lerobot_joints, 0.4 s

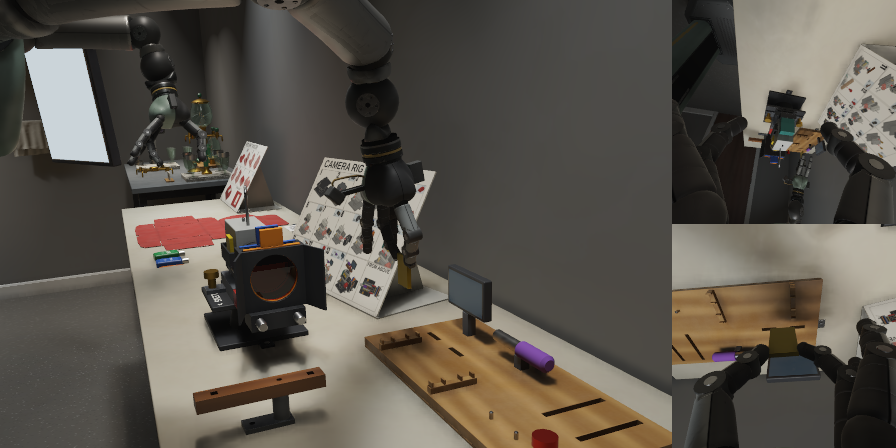R joints 94 44 -107 91 -70 -6 56, 604 -285 160, 17 -3 -98, 17 99 0, 28, tips 0 -24 144, 23 81 144, 0 21 146, -23 81 144. L joints 123 77 -123 108 -71 31 -56, 456 347 278, 0 -48 -88, 100 0 0, 80, tips 0 50 144, 23 -103 129, 0 -48 146, -23 -102 129. Torso joints 882. Base. Camera 71 -1022 406, 48 85 -21, 86 -50 -5
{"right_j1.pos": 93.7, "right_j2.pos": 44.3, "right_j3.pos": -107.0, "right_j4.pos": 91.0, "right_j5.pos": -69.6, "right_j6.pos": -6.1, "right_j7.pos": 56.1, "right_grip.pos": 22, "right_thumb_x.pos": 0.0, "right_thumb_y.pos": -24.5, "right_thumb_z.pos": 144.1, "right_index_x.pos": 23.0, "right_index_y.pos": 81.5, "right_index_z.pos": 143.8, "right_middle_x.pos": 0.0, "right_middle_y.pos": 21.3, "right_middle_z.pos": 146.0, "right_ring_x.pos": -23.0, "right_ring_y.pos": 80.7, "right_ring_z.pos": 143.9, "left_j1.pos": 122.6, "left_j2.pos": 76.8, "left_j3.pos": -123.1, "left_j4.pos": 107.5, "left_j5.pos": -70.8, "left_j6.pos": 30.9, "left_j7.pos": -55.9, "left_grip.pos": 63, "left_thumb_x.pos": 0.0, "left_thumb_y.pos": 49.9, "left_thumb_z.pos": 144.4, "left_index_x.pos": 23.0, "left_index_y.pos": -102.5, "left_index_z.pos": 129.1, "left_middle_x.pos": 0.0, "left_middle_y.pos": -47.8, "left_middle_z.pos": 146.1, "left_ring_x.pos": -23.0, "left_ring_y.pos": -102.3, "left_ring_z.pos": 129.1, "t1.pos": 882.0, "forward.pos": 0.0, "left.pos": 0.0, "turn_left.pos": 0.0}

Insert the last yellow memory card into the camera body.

{"right_j1.pos": 109.9, "right_j2.pos": 41.8, "right_j3.pos": -114.7, "right_j4.pos": 111.6, "right_j5.pos": -72.3, "right_j6.pos": -0.8, "right_j7.pos": 77.9, "right_grip.pos": 10, "right_thumb_x.pos": 0.0, "right_thumb_y.pos": -8.0, "right_thumb_z.pos": 138.3, "right_index_x.pos": 23.0, "right_index_y.pos": 78.6, "right_index_z.pos": 144.7, "right_middle_x.pos": 0.0, "right_middle_y.pos": -2.0, "right_middle_z.pos": 136.5, "right_ring_x.pos": -23.0, "right_ring_y.pos": 77.8, "right_ring_z.pos": 144.9, "left_j1.pos": 123.0, "left_j2.pos": 76.8, "left_j3.pos": -122.9, "left_j4.pos": 107.5, "left_j5.pos": -71.3, "left_j6.pos": 31.2, "left_j7.pos": -55.8, "left_grip.pos": 64, "left_thumb_x.pos": 0.0, "left_thumb_y.pos": 49.9, "left_thumb_z.pos": 144.4, "left_index_x.pos": 23.0, "left_index_y.pos": -103.0, "left_index_z.pos": 129.5, "left_middle_x.pos": 0.0, "left_middle_y.pos": -48.1, "left_middle_z.pos": 146.1, "left_ring_x.pos": -23.0, "left_ring_y.pos": -102.3, "left_ring_z.pos": 129.0, "t1.pos": 878.4, "forward.pos": 0.0, "left.pos": 0.0, "turn_left.pos": 0.0}
